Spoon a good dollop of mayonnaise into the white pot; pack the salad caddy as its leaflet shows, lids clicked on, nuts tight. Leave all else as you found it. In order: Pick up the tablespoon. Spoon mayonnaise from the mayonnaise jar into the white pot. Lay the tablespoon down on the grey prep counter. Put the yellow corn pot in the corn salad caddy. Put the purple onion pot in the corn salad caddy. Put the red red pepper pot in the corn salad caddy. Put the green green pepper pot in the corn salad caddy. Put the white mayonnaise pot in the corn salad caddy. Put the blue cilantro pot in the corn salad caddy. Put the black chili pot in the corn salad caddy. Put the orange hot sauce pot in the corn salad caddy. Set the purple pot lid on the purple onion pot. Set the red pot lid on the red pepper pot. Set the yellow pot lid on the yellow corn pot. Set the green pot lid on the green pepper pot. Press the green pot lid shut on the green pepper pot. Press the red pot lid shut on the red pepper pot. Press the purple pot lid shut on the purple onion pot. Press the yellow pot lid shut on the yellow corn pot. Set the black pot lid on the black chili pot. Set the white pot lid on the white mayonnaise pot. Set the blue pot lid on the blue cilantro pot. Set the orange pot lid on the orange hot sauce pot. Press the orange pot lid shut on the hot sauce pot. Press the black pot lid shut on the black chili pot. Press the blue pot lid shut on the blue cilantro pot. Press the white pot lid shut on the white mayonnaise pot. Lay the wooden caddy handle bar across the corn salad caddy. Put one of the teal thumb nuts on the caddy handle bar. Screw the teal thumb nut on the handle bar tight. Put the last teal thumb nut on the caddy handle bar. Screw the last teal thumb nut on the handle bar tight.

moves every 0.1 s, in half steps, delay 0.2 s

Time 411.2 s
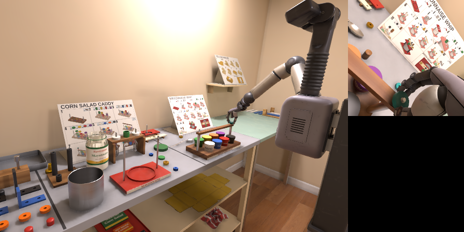C513 R599576567500600499439500580020t506523603i520553605m505557605r492536547e655481515

R502498502500494500500t499499500i500501500m500501500
R502498502500476500500t500498500i500503500m500502500e544524516
R502498502500458500500t501497500i500504500m500503500
R502498502500440500500t502493500i500507500m500507500r500499502
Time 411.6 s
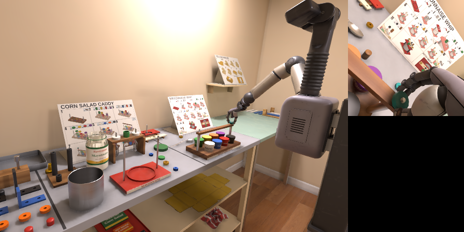C513 R599576567500600499438501579023t505521604i521554605m505559605r492536547e657481515

R500498498500424500500t505492500i499508500m500505500r500499504
R502496498500430500500t506495501r500498505
R502496496502450500500t505499501r500499505
Rr500499504
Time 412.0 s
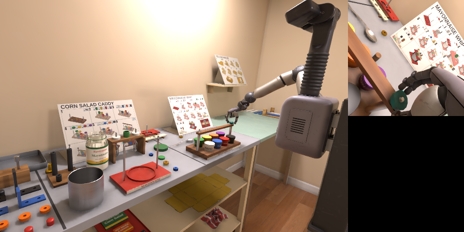C513 R599576568501600499416501555037t508514604i521563605m505565605r492535550e677500523

Rr500500503
R498498498i500500501
hold
hold
